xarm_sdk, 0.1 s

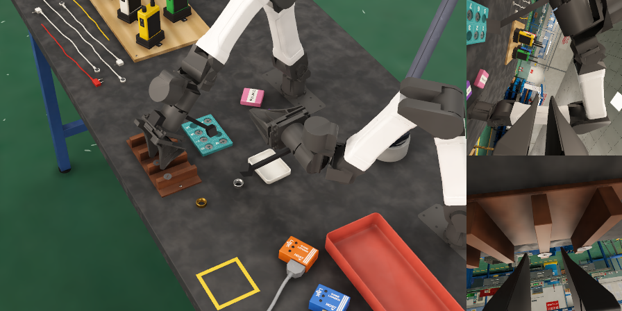R 504 -247 890, 66 2 -75, -3 100 0, 44. L 319 -127 1027, -10 -99 4, 12 2 99, 16. Camera 1095 893 2207, -40 -57 -71, -82 57 1
right.set_servo_cartesian([503.9, -247.2, 890.2, 179.9, 41.5, -178.4])
right.set_gripper_position(499)
left.set_servo_cartesian([318.6, -127.2, 1027.1, 87.9, 6.9, -6.2])
left.set_gripper_position(181)

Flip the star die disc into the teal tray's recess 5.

right.set_gripper_position(194)
left.set_servo_cartesian([318.6, -127.2, 1026.8, 87.9, 7.0, -6.2])
